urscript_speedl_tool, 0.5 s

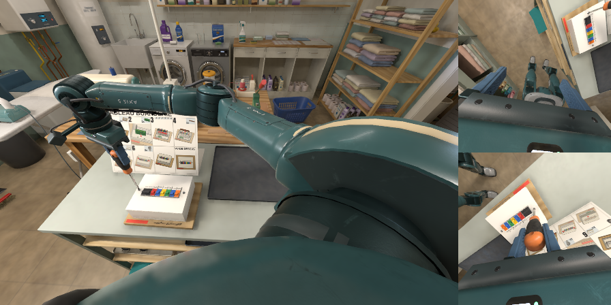R -336 363 346, -2 100 0, -91 -2 42, 32. L -335 163 24, 0 100 0, 70 1 71, 109. Base. Head -45 44. Camera 625, 0 70 72, 100 0 0

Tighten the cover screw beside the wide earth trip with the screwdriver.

speedl(in_tool([0.007, -0.008, 0.000, 0.00, -0.01, 2.19]), a=5) # right
rq_move(255) # right
speedl(in_tool([0.000, 0.000, 0.000, 0.00, 0.00, 0.00]), a=5) # left
rq_move(1) # left
set_base([0.000, 0.000, 0.000])
set_head([0.00, 0.00])
